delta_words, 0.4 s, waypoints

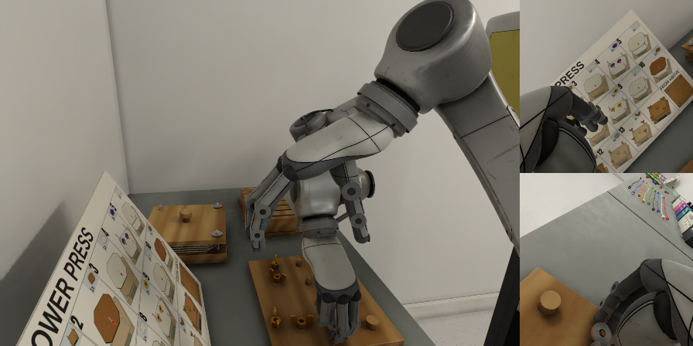R 133 424 446, 0 100 0, 18 0 -98, 17, tips 16 33 134, 26 67 136, 7 66 135, -11 43 69. L 63 197 355, 0 100 0, 100 0 5, 104, tips 9 10 133, 25 -112 135, 6 -113 135, -11 -113 131. Base. Camera 454, 1 33 94, 100 -2 0

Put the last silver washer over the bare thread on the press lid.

R left 22 up 39 away 21 cw 5 close 15t500509498i499496498m499495498r500501495 L right 0 B500500500
